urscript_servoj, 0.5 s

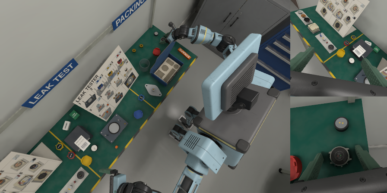R joints 105 47 -72 79 -117 57 23, 724 -325 20, 60 11 -80, 18 -98 0, 75. L joints -32 75 108 116 -116 94 40, 376 656 313, 60 52 -61, 66 -75 1, 110. Torso joints 316. Base. Camera 408 390 1003, 12 -23 -97, -77 -64 6
servoj([1.8338, 0.8141, -1.2592, 1.3731, -2.0427, 0.9982, 0.4092]) # right
rq_move(81) # right
servoj([-0.5638, 1.3155, 1.8929, 2.0178, -2.0314, 1.6338, 0.6953]) # left
rq_move(0) # left
set_torso([0.316])
set_base([0.000, 0.000, 0.0000])

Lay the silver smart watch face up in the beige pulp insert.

rq_move(166) # right
